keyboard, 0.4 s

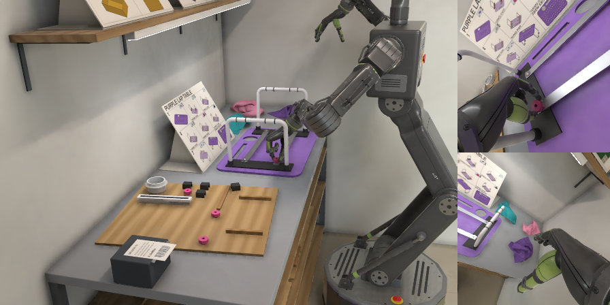R 448 332 2210, 1 100 0, -90 1 43, 96, tips 15 -12 123, 21 106 124, 4 106 125, -13 107 122, -28 104 102. L 152 700 1709, -5 99 -13, 95 0 -31, 7, tips 3 -31 125, 28 -61 126, 6 -45 70, -10 -41 62, -21 -40 56. Base. Camera 742, -2 36 93, 100 5 0

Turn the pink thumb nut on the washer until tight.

L> z3 thumb -9 18 2 index 8 -16 4
